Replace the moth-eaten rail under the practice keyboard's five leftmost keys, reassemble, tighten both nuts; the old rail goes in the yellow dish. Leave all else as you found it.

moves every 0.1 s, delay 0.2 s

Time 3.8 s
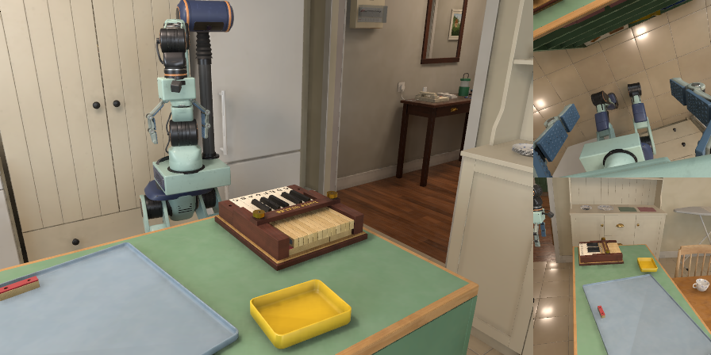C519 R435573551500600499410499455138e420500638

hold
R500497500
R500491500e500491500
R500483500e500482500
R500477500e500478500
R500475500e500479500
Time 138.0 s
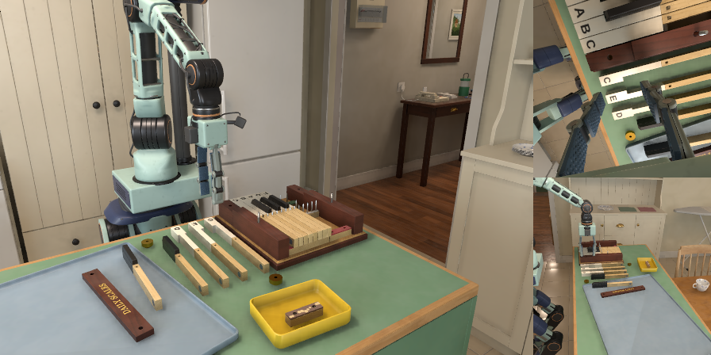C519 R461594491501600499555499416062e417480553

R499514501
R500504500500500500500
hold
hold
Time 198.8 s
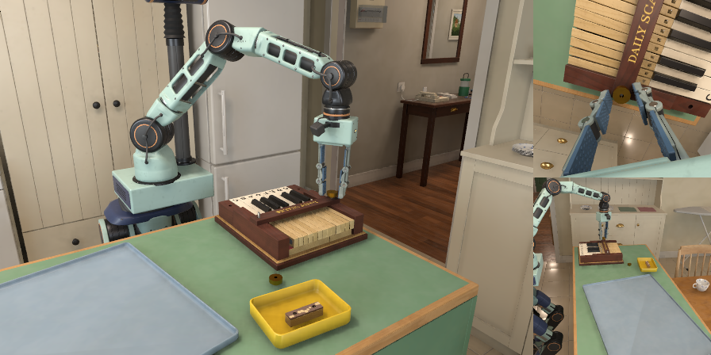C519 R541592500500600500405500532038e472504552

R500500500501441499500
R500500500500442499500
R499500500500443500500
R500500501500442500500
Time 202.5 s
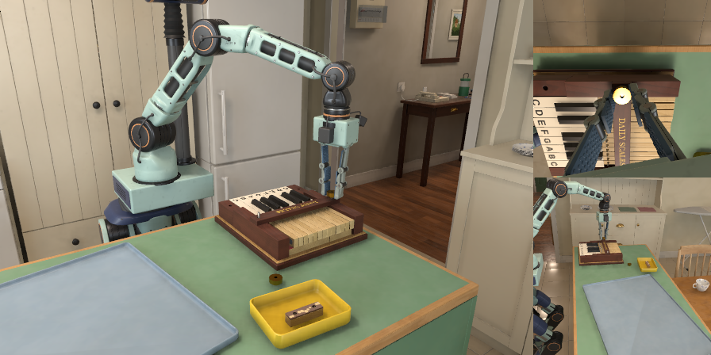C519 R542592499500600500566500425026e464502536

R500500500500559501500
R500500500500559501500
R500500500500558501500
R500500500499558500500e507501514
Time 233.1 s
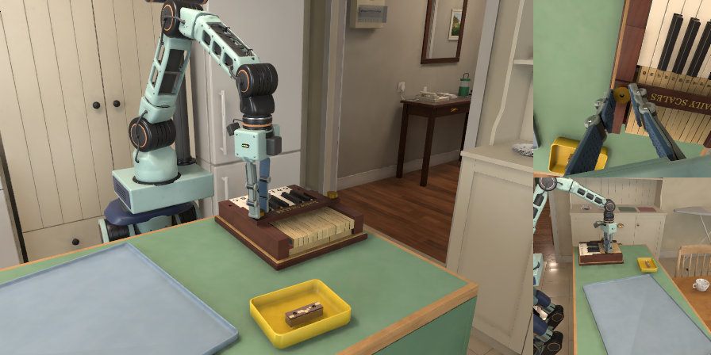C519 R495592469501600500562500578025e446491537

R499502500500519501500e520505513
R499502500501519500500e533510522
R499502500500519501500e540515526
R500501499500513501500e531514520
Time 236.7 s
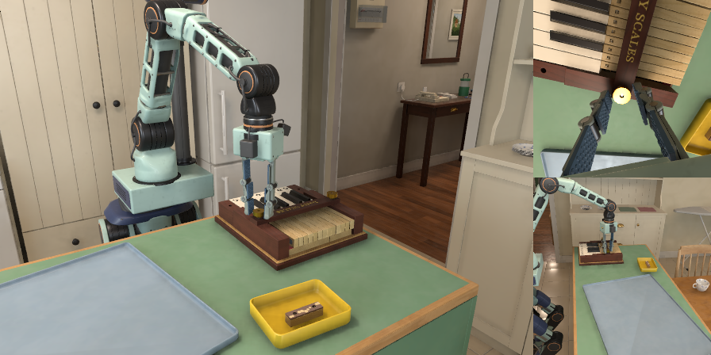C519 R495592469500600500596500472038e437491528

R500500500500444500479
R500500500500466500500
R500501500500487500500
hold
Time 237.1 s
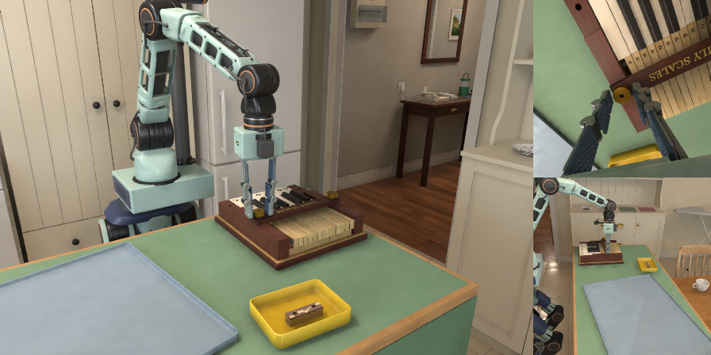C519 R495592469500600500591500542030e435491527

hold
hold
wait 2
R500501500500525500500
R500501500500550500500
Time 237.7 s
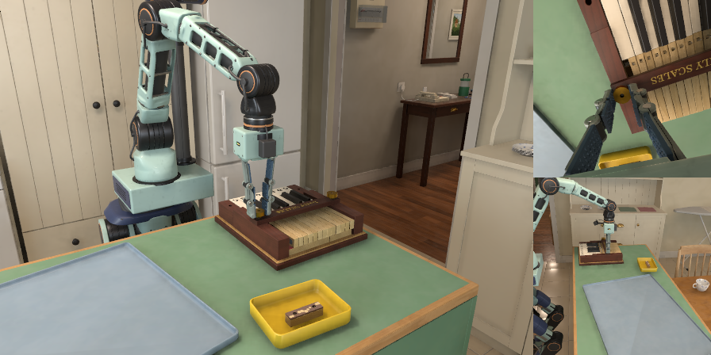C519 R495592469500600500588500547025e435491526

R500501500500560500500
R500501501500560500500
R500501501500561501500
R500501501500560501500
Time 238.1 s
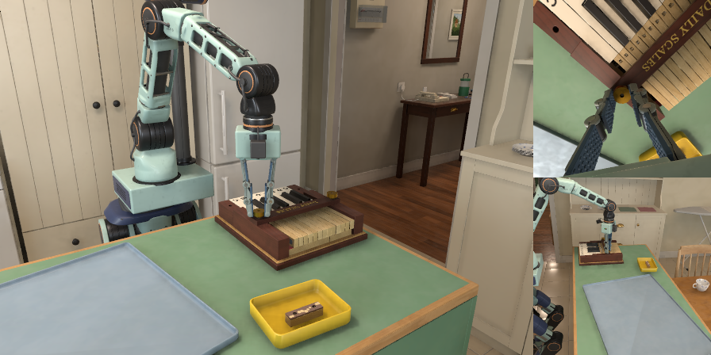C519 R495592469500600500598500479025e437491529

R500501501500560501500
R500501500500561501500
R500501500500561501500
R500501500500560501500
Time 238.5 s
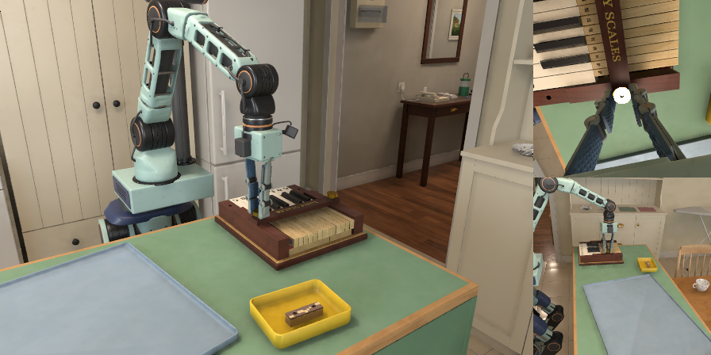C519 R495592469500600500545500410025e440491531

R500501500500560501500
R500501500500560500500
R500501500500561500500e510501508
R500501500500560501500
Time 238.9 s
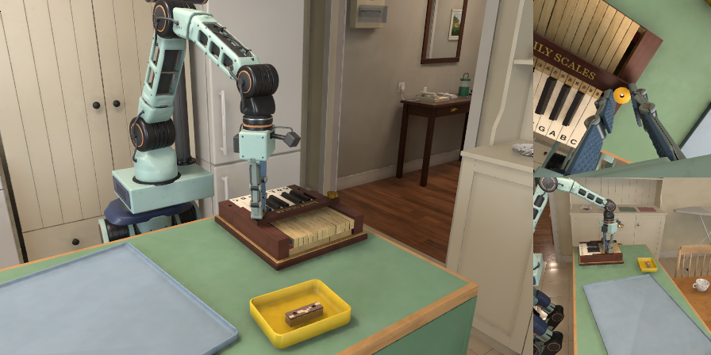C519 R495592469500600500469500405025e442491533

R500501500500560501500
R500501500500561501500
R500501500500560501500
R500501500500560501500
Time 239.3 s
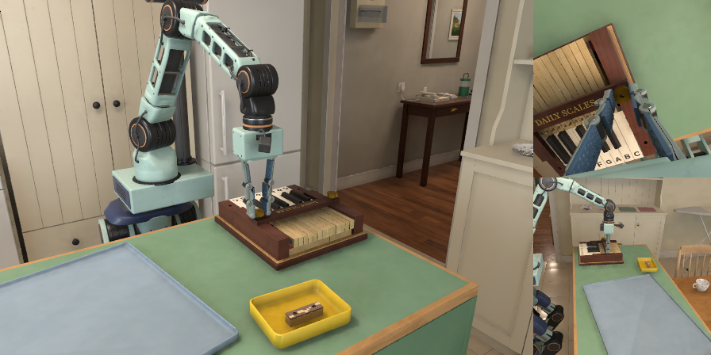C519 R495592469500600500406500466025e446491536

R500501500500560501500
R500501500501561501500
R500501500501560501500
R500501500500560501500
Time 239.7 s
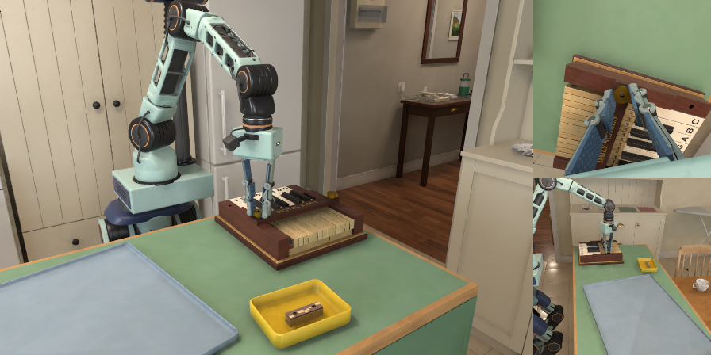C519 R495592470501600499415501552025e449492539

R500501500500561501500e514504509
R500501500501560501500
R500501500501559501500
R500501500501560501500
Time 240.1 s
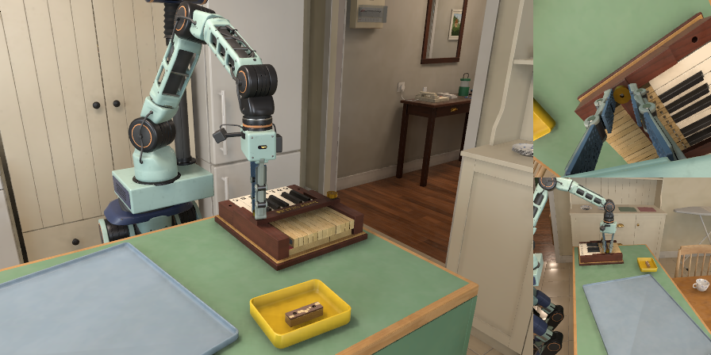C519 R495592469501600500499500600025e455493543

R500501501500561501500
R500501501500556501500e517509511
R500501501500535501500
hold
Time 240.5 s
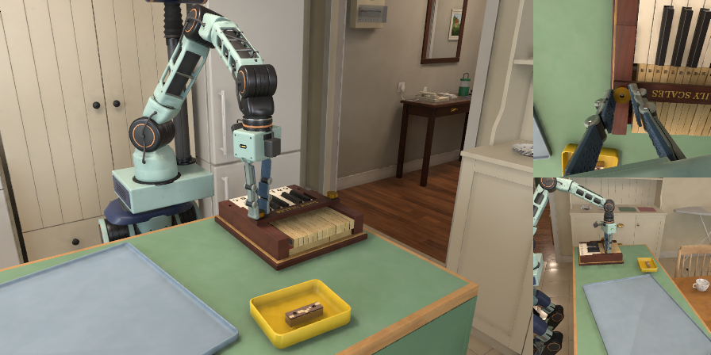C519 R495592469501600500570500571025e459495546

hold
hold
R500501501500498500513
R500501501500492500500
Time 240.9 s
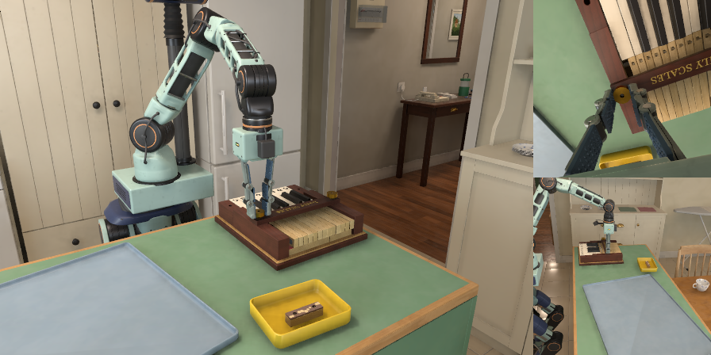C519 R495592469500600500589500546025e462497548

R500500500500472500500
R500499499500452500500
R500500499500442500500
R500500500500440500500
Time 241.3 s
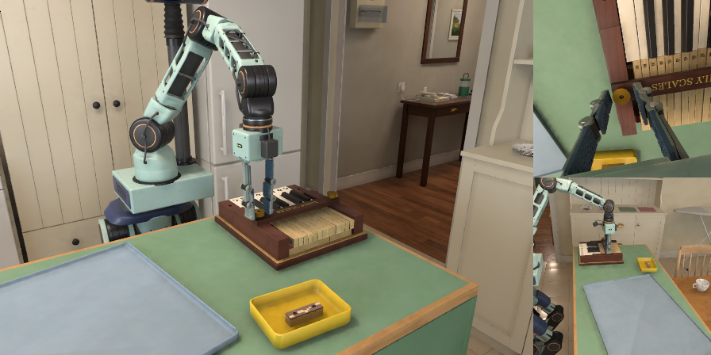C519 R495592470500600500572500569038e461496547

R500500500500441500500
R500500500500441499500
R500500500500440499500e491496494
R500500500500441499500
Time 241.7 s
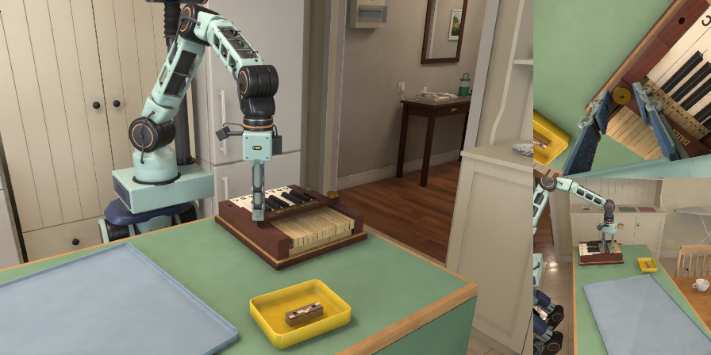C519 R495592470500600500480500598038e454493542

R500500500500440500500
R500500500500440500500
R500500500500440500500
R500500500501441499500
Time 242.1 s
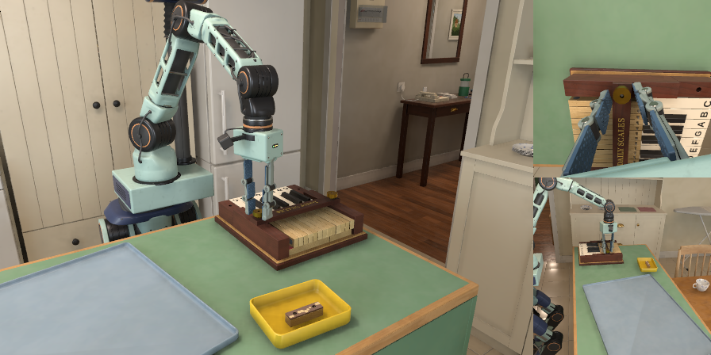C519 R495592469500600500417500555038e451492540

R500500500501441499500
R500500500500440499500
R500500500500440500500
R500500500500440500500
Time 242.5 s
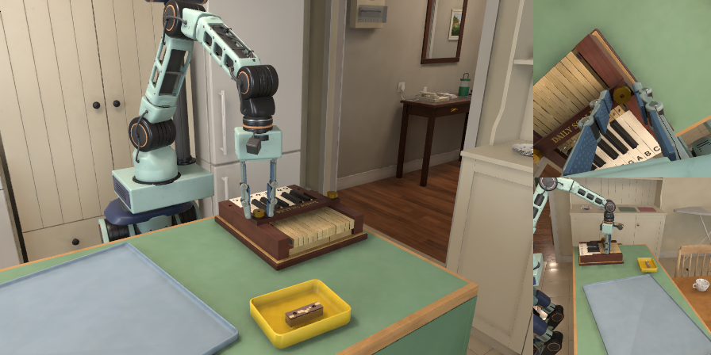C519 R495592469500600500404500471038e447491537

R500500500500440499500
R500500500500440499500
R500500500500440500500
R500500500500441500500
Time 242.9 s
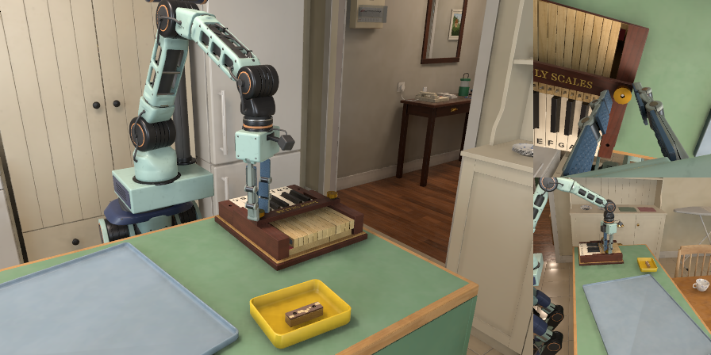C519 R495592469500600500463500407038e443491534

R500500500500441499500e495500496
R500500500500440499500
R500500500500440500500
R500500500500441500500
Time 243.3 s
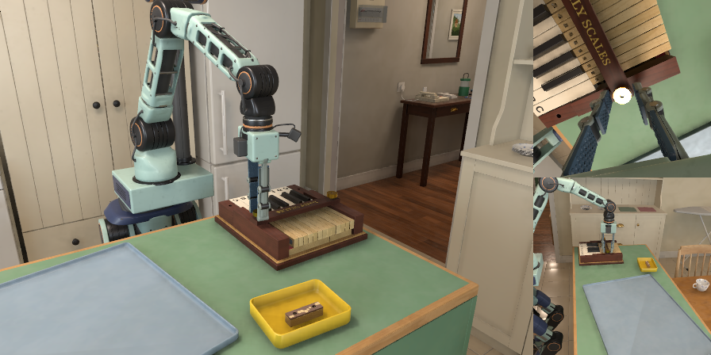C519 R495592469500600500549500413038e441491531

R500500500500440500500
R500500500500440499500
R500500500501440499500
R500500499500444500479
